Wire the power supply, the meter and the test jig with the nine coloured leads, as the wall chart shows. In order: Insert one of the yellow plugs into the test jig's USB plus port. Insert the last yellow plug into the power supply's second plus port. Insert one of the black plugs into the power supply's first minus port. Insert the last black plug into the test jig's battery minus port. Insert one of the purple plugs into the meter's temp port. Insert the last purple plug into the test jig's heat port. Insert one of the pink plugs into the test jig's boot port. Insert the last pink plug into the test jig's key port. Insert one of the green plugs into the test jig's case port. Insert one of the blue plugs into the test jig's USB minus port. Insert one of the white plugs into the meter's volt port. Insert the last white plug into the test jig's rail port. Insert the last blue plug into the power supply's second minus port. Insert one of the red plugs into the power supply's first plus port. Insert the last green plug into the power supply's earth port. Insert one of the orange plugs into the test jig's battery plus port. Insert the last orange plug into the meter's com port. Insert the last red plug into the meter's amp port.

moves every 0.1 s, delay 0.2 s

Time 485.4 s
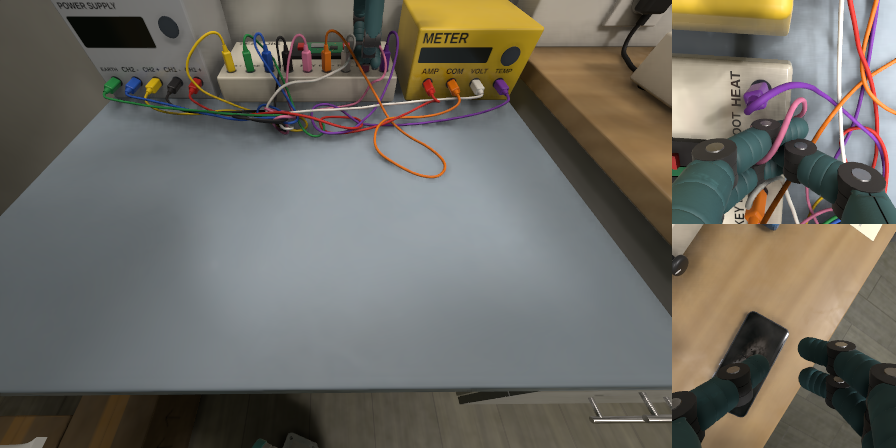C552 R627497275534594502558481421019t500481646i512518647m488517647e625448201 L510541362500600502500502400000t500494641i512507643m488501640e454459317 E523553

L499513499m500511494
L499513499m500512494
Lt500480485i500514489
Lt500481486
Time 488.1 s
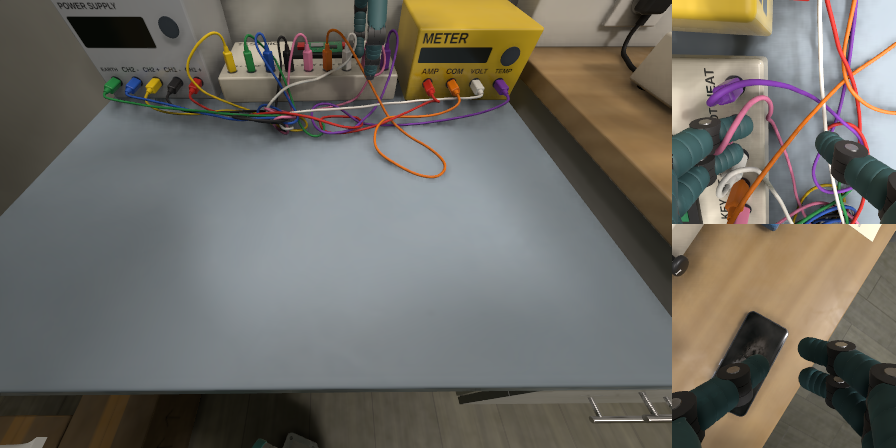C552 R627497275534594503558481421019t500481646i512518647m488517647e625448201 L510539359500600501500501400046t500530646i512471644m488464646e452457318 E523553

Li500475502m500499501
Li500476502m500501501
Li500477502m500503500
Li500478502m500505500
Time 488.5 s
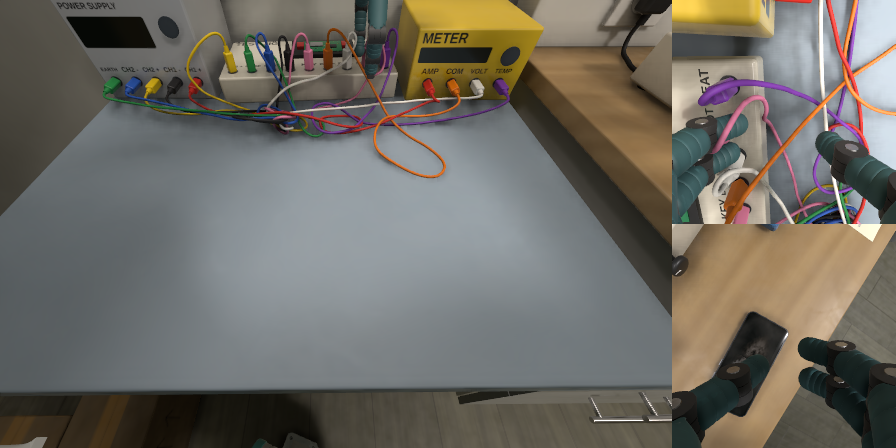C552 R627497275534594502558481421019t500481646i512518647m488517647e625448201 L510539359500600501500501400048t500530646i512468646m488462647e452457318 E523553

Li500479502m500505500
Lm500505500
L496502505i500480501m500504499
L496498502i500481501m500503499
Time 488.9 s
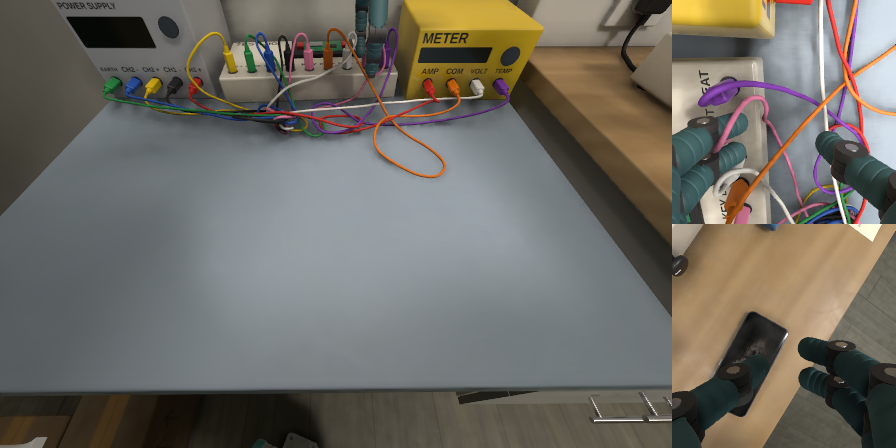C552 R627497275534594502558481421019t500481646i512518647m488517647e625448201 L510538360500600501499501400046t500530646i512468647m488467647e452457318 E523553

L496495500i500482501
L497492501i500484500
L498491502i500488500m500501500
L498490505i500490500
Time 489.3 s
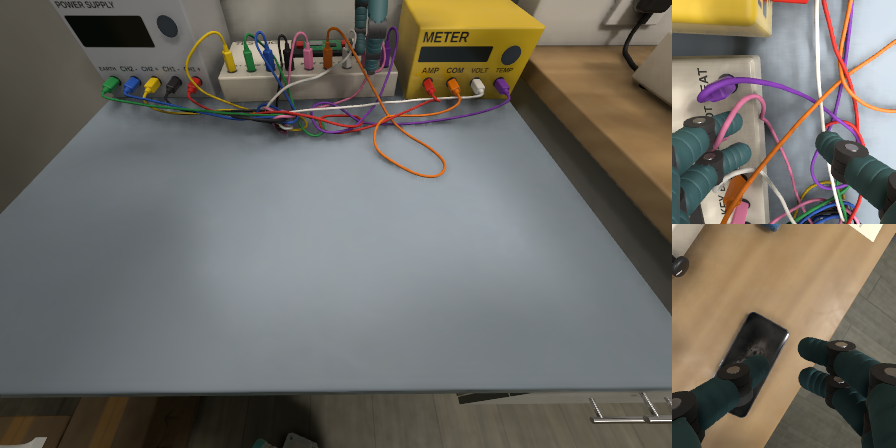C552 R627497275534594502558481421019t500481646i512518647m488517647e625448201 L510537359500600501499501400046t500530646i512464649m488470647e451456317 E523553

L498493506i500495500m500502500
L499496508500500500500i500510499m500501500
L500496511i500515498
L500497512i500514498
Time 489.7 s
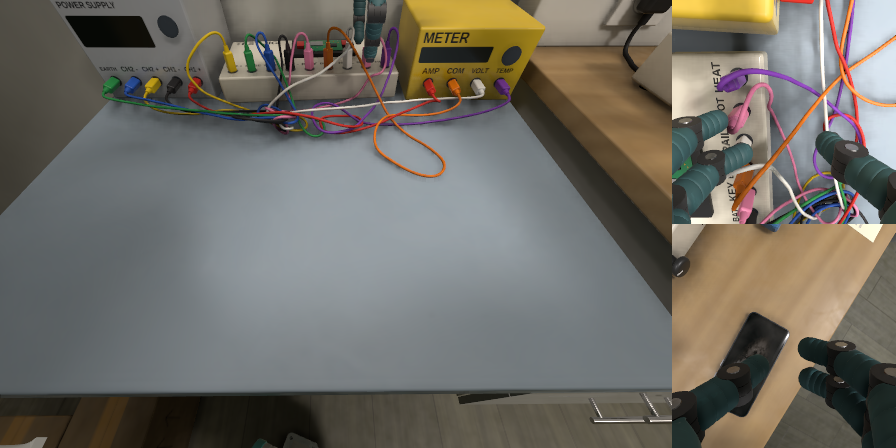C552 R627497275534594502558481421019t500481646i512518647m488517647e625448201 L510533360500600500500500400050t500530646i512455649m488471647e451454317 E523553

L500497511
L500496511
L500496508
L500498504m500499500
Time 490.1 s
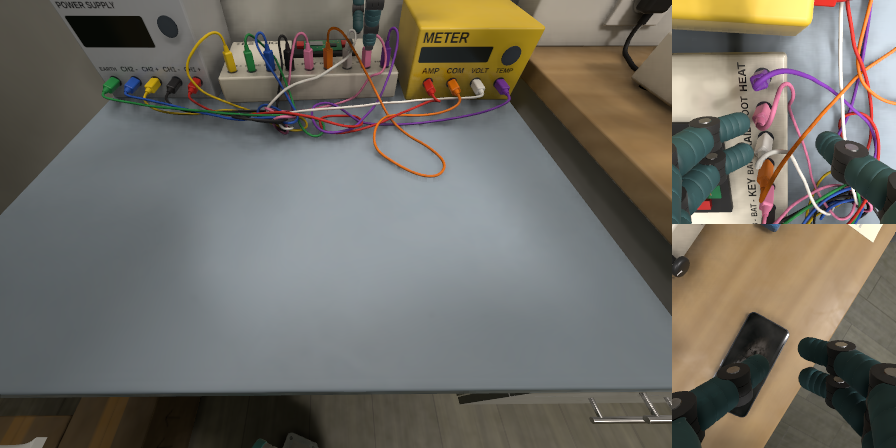C552 R627497275534594502558481421019t500481646i512518647m488517647e625448201 L509531365500600501500501400042t500530646i512470647m488472647e455456317 E523553

hold
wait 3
L500501500
L500502500
L500503500
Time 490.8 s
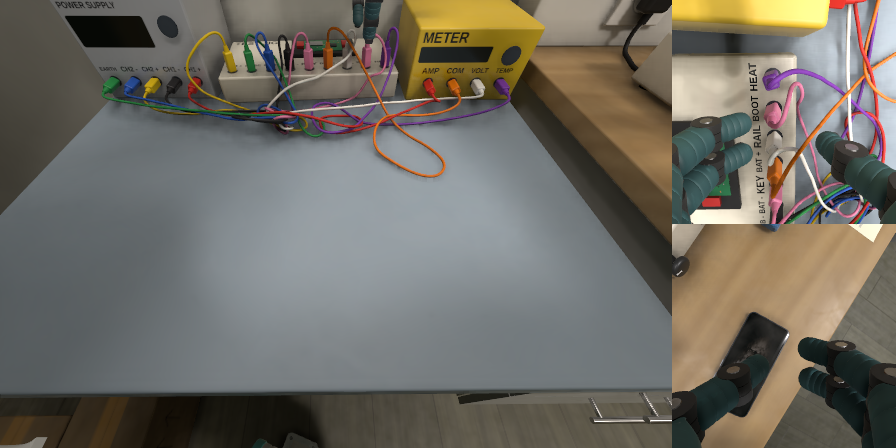C552 R627497275534594502558481421019t500481646i512518647m488517647e625448201 L509530367500600501500501400043t500530646i512470647m488471647e457456316 E523553

hold
hold
hold
L500488500500499500500t500491500i500508500m500508500
L498475499500497501500t500488500i500512500m500512500
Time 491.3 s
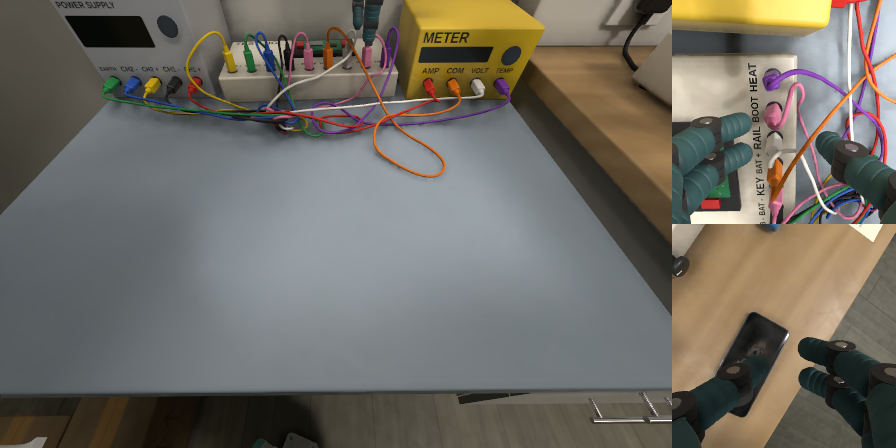C552 R627497275534594502558481421019t500481646i512518647m488517647e625448201 L509531367500600501500501400043t500530646i512470647m488471647e457457316 E523553

L487468498502486502500t500497500i500501500m500501500
L473470495504475503500t500490497i500508498m500508498
L460475493506469503500t500497500i500504500m500504500
L452481492506468503500t500490497i500508498m500508498
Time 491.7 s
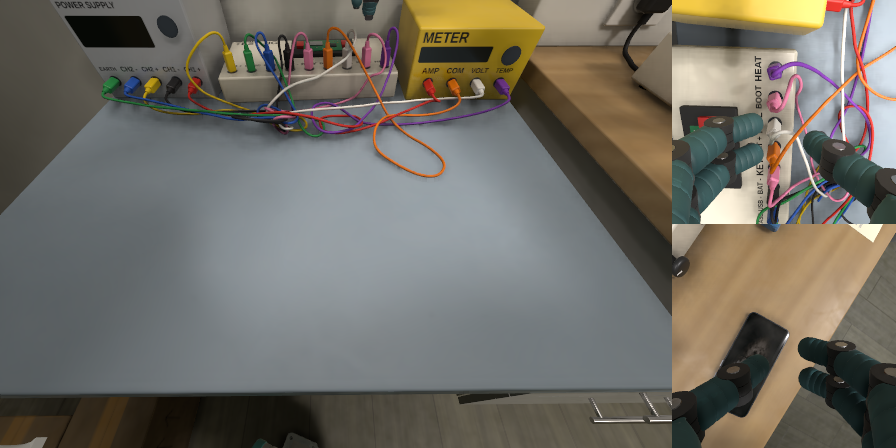C552 R627497275534594502558481421019t500481646i512518647m488517647e625448201 L507523367498600502509502400026t500522646i512478647m488479647e453450317 E523553

L447484491506468502500t500481492i500515495m500515495e452470495
L445484491506469502500t500498500i500502500m500502500e453471491
L445484490507470501500t500508503i500497502m500496502
L444485490507471501500t500512505i500493503
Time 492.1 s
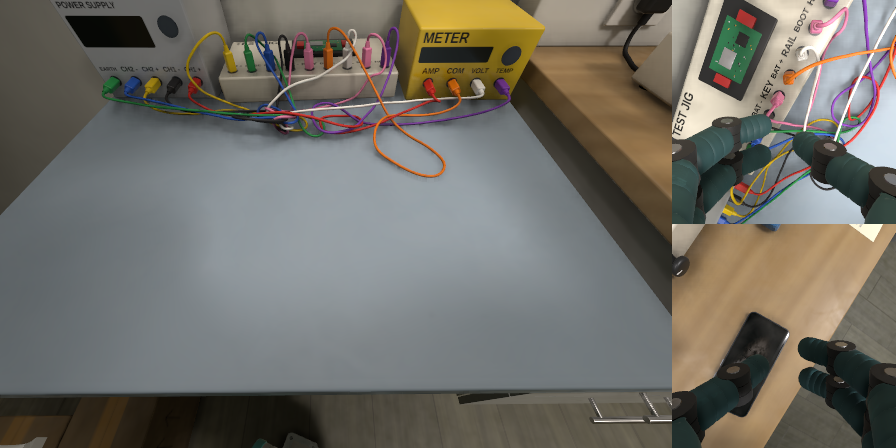C552 R627497275533594502558481421019t500481646i512518647m488517647e625448201 L487514363492599509552512416007t500511642i512486644m488487644e433436316 E523553

L444484491508471500500
L444484491508470500500
L446485491508470499500
L448485491509469499500e462490477
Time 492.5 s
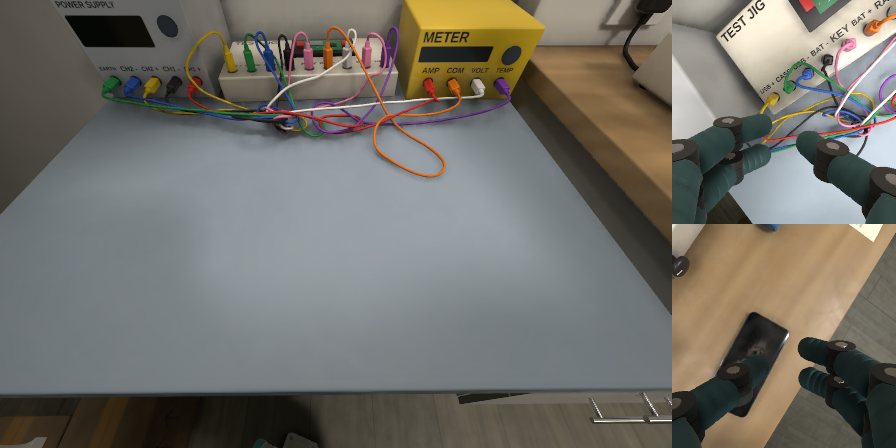C552 R627497275534594502558481421019t500481646i512518647m488517647e625448201 L463507359486598516583520447017t500518645i512483646m488483646e412427310 E523553

L454488492510470499500
L463490493509473499500
L475493496507479499500
L486496498505485499500
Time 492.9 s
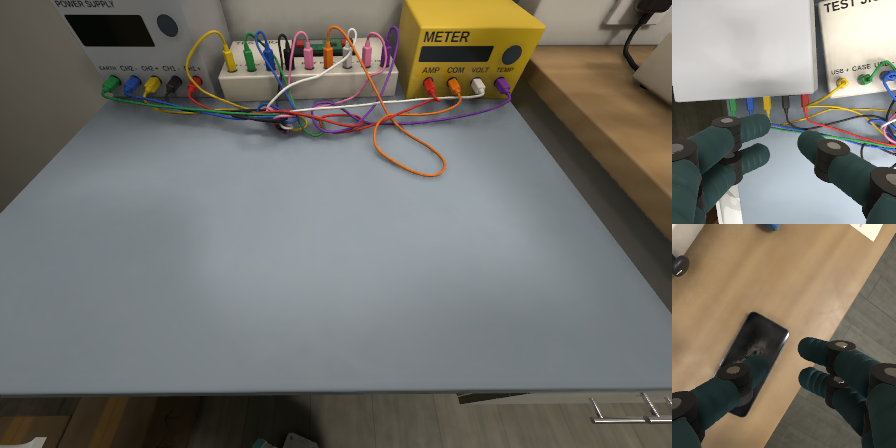C552 R627497275533594502558481421019t500481646i512518647m488517647e625448201 L441501356480595522597522491018t500518645i512483646m488483646e395423300 E523553

L494498499503492499500
hold
L500500500
hold
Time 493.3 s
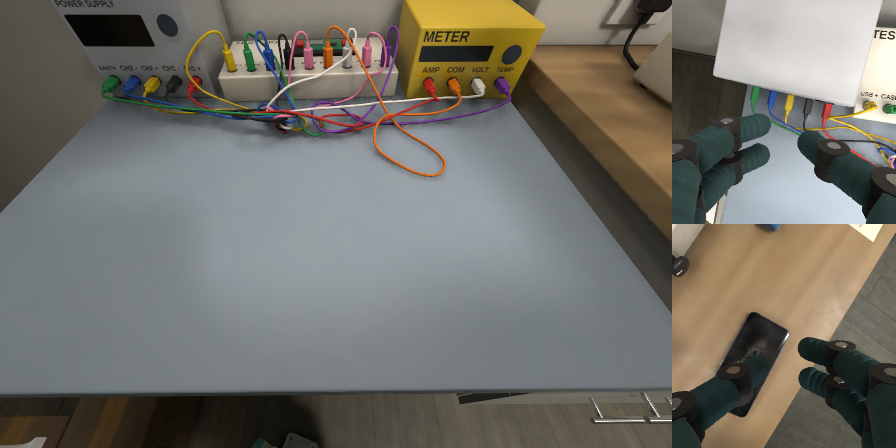C552 R627497275534594502558481421019t500481646i512518647m488517647e625447201 L434498354477594525597519516018t500518645i512483646m488483646e390423296 E523553

hold
hold
L500499501
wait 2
L501499500
hold
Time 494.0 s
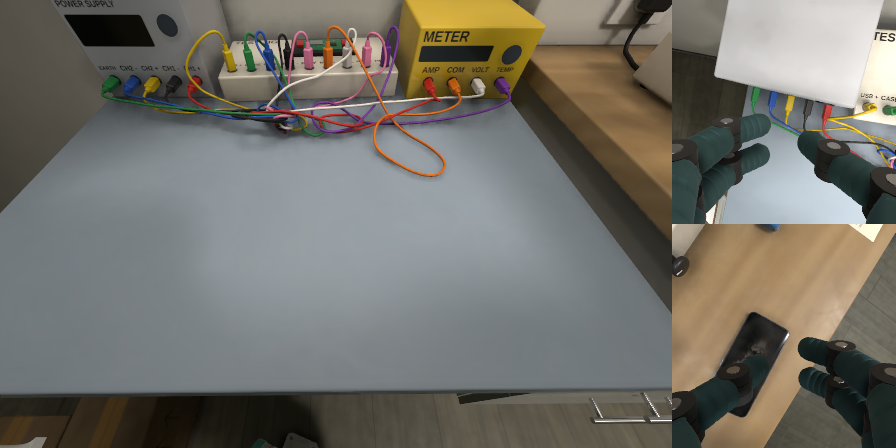C552 R627497275534594502558481421019t500481646i512518647m488517647e625447201 L434498355477594525597520516018t500518645i512483646m488483646e390423296 E523553

L500500500
hold
hold
hold
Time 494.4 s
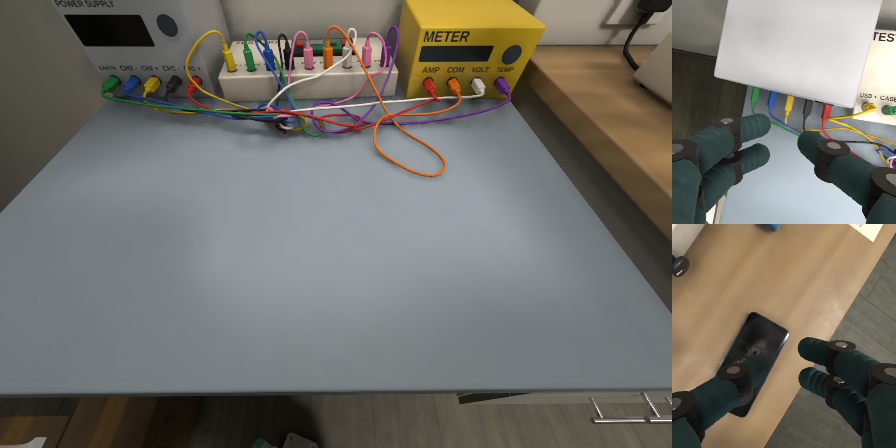C552 R627497275534594502558481421019t500481646i512518647m488517647e625447201 L434498355477594525597520516018t500518645i512483646m488483646e390423296 E523553

hold
hold
hold
hold
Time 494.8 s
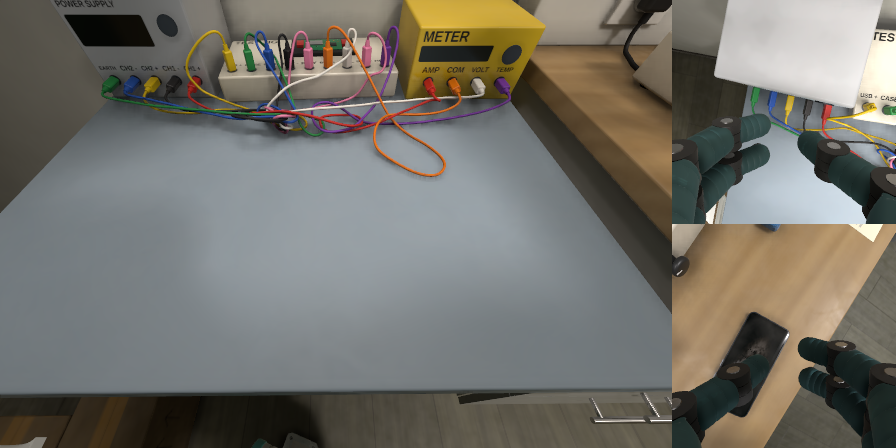C552 R627497275534594502558481421019t500481646i512518647m488517647e625447201 L434498355477594525597520516018t500518645i512483646m488483646e390423296 E523553

hold
hold
hold
hold
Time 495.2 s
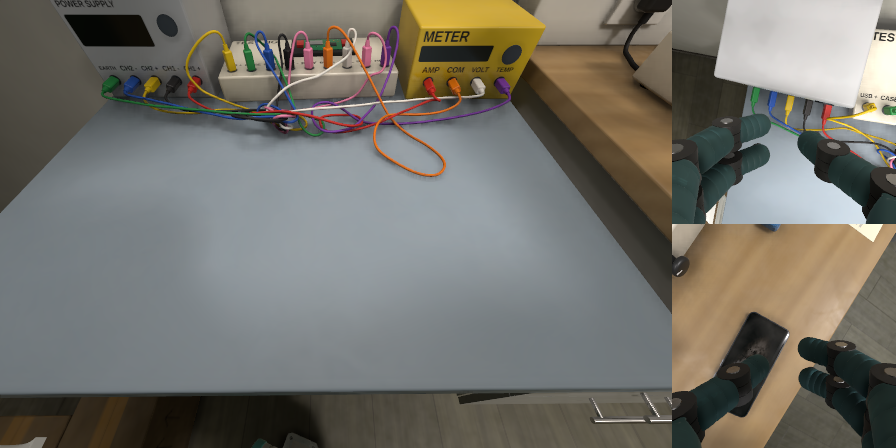C552 R627497275534594502558481421019t500481646i512518647m488517647e625447201 L434498355477594525597520516018t500518645i512483646m488483646e390423296 E523553

done
